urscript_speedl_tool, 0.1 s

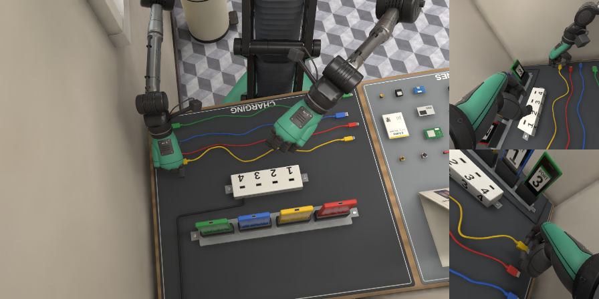R -224 980 330, -4 100 4, 22 5 -98, 4, tips 18 33 106, 18 60 108, 7 44 64, -9 41 57, -22 41 52. L 42 834 339, -27 96 0, 66 18 73, 13, tips 15 -27 125, 15 -66 126, 6 -44 74, -10 -40 66, -22 -39 59. Base. Camera 1021, -9 93 35, 100 10 0

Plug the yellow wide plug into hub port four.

speedl(in_tool([0.196, 0.015, -0.084, 0.17, 0.67, -0.18]), a=5) # right
rq_move(255) # right
set_thumb([-0.001, 0.020, -0.011]) # right
set_index([0.000, 0.000, 0.000]) # right
set_middle([0.000, 0.000, 0.000]) # right
set_ring([0.000, 0.000, 0.000]) # right
set_little([0.000, 0.000, 0.000]) # right
speedl(in_tool([0.022, -0.016, 0.017, -0.02, 0.13, 0.07]), a=5) # left
rq_move(221) # left
set_thumb([0.000, 0.000, 0.000]) # left
set_index([0.000, 0.000, 0.000]) # left
set_middle([0.000, 0.000, 0.000]) # left
set_ring([0.000, 0.000, 0.000]) # left
set_little([0.000, 0.000, 0.000]) # left
set_base([0.000, 0.000, 0.00])
